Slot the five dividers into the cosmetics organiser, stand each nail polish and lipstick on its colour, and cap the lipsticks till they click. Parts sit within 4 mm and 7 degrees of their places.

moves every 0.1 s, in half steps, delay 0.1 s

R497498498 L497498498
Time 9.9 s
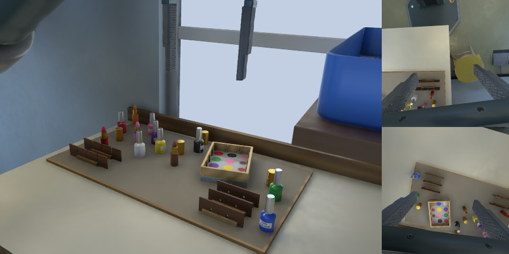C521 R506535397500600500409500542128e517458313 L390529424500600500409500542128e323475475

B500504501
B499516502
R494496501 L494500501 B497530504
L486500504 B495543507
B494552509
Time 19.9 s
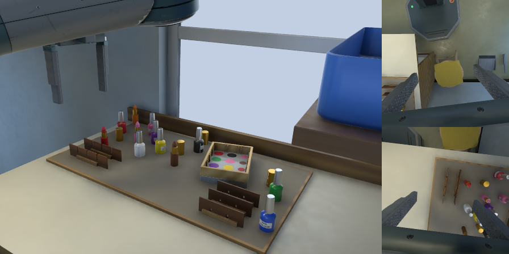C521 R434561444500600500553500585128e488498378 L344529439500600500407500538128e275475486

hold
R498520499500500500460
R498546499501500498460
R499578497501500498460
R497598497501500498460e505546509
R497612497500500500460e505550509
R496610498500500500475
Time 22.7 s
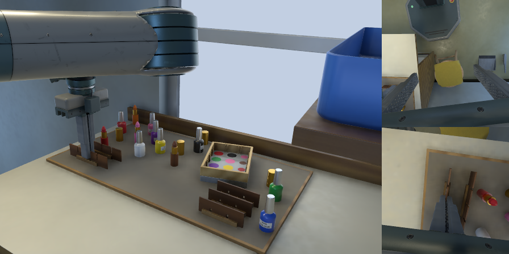C521 R434601444500600500554500584002e490518381 L344530439500600500407500538128e275475486

R519436497500514500500e506466481
R538420498500526500500e507458470
R563424496500534500500
R582436493500538500500
R594452492500542500500
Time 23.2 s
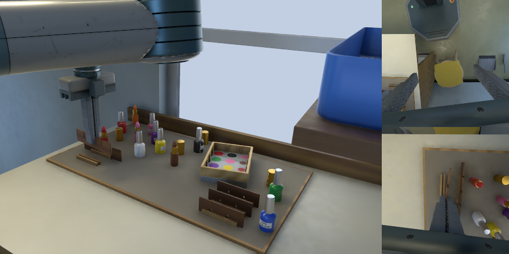C521 R442588443500600500566500575002e492511373 L343530439500600500407500538128e275476486

R600466493500544500500
R609474492499546497500
R620480493499546497500
R627484491499544497500e508498458
R631486491501544498500e507498461
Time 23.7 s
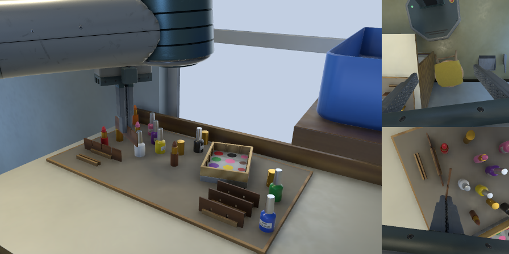C521 R466582442499600500588501548002e495511361 L344529439500600500407500538128e275475486

R632488489501542498500e505496465
R632490489501542498500
R629492490501544498500
R624494492501546498500
R613500492500546496500
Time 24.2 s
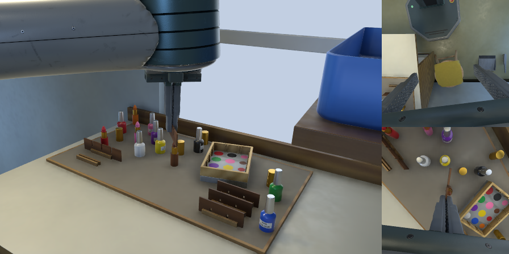C521 R495580440499600500599501517002e495511355 L344529439500600500407500538128e275475486

R604506494500546496500
R599520494499542497500
R596532495501538498500
R577546495501532498500
R550550496502526496500
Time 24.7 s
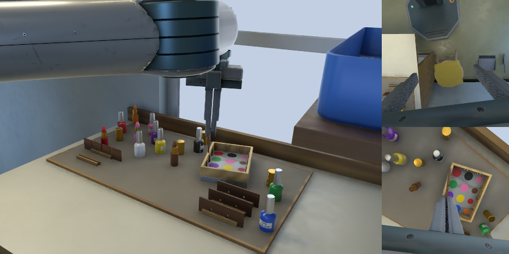C521 R518584439499600500599501485002e495514357 L344529439500600500407500538128e275475486

R523538497
hold
R498502499501502498500
hold
hold
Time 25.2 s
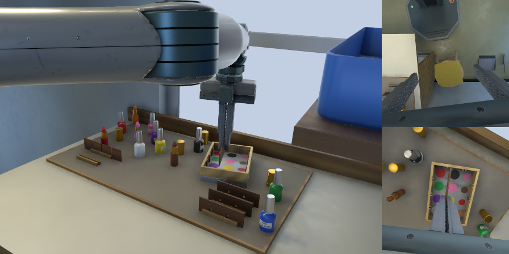C521 R523590439500600500597500475002e495516358 L344529439500600500407500538128e275475486

R497500503504500500500
R497500503510500498500
R495504502510500498500
R496504498
R495504498
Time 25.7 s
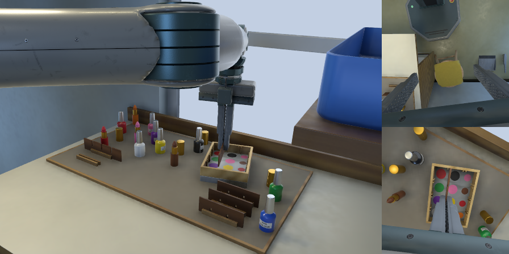C521 R523591439501600505597500475002e496517355 L344529439500600500407500538128e275475486

R495504496
R497504497497500501500
R496506498496500500500
R497508501493500501500
R497510501493500501500e497498531
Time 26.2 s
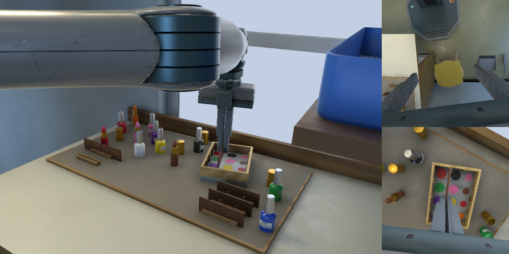C521 R523593439501600503597500476002e496517356 L344529439500600500407500538128e275475486

hold
R498502499
hold
hold
hold
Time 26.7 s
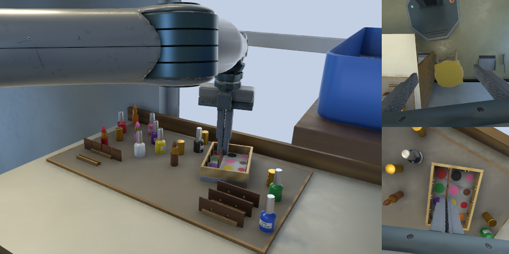C521 R523594439500600501597500475002e495517358 L344529439500600500407500538128e275475486

R498506499
R498516499
R498520499
R498516499
R497508501500500500500
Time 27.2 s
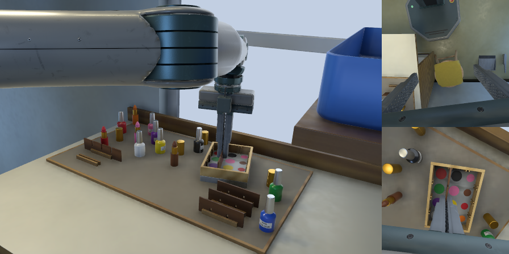C521 R523597439500600501597500475002e495518358 L344529439500600500407500538128e275475486

hold
R496500498
hold
hold
R496500498500500500510
hold
